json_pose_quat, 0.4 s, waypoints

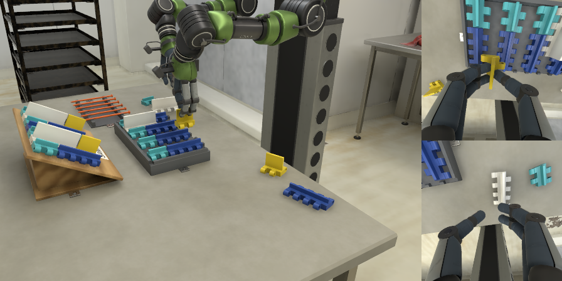R 363 -169 117, 0 0 -100, -25 -97 0, 22, tips 0 -20 145, 12 19 146, -12 19 146. L 512 110 129, 0 0 -100, -17 -98 0, 2, tips 0 10 145, 12 -8 146, -12 -9 146. Base. Camera 1066 879 482, -58 -69 -42, -77 64 1
{"right": {"position": [0.363, -0.169, 0.117], "rotation": [0.000, 0.992, -0.125, -0.002], "gripper": 0.022, "thumb": [0.000, -0.020, 0.145], "index": [0.012, 0.019, 0.146], "middle": [-0.012, 0.019, 0.146]}, "left": {"position": [0.512, 0.110, 0.129], "rotation": [0.001, 0.996, -0.087, 0.002], "gripper": 0.002, "thumb": [0.000, 0.010, 0.145], "index": [0.012, -0.008, 0.146], "middle": [-0.012, -0.009, 0.146]}, "base": [0.000, 0.000, 0.000]}

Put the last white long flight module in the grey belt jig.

{"right": {"position": [0.367, -0.196, 0.107], "index": [0.012, 0.018, 0.146]}, "left": {"position": [0.509, 0.109, 0.115], "gripper": 0.000, "thumb": [0.000, 0.004, 0.142], "index": [0.012, -0.002, 0.144], "middle": [-0.012, -0.002, 0.144]}}
